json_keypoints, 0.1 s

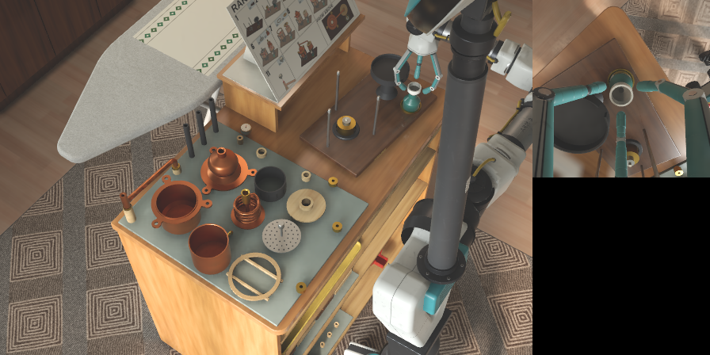R 368 -650 115, 0 1 -100, -37 93 1, 52, tips 0 -32 199, 28 17 200, -28 16 199. Base. Camera -146 678 1615, 37 -45 -81, -81 -58 -4
{"arm": {"points": [368.4, -651.5, 235.0, 381.6, -683.6, 114.6, 354.7, -616.7, 115.4], "thumb": [0.0, -32.3, 199.2], "index": [28.4, 16.7, 199.7], "middle": [-27.8, 15.9, 199.4]}, "base": [0.0, 0.0, 0.000]}

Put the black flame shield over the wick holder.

{"arm": {"points": [372.8, -639.4, 289.4, 390.5, -684.0, 168.8, 354.3, -591.8, 170.0], "thumb": [0.0, -48.3, 199.2], "index": [41.4, 24.7, 199.7], "middle": [-41.8, 23.9, 199.4]}, "base": [0.0, 0.1, 0.000]}
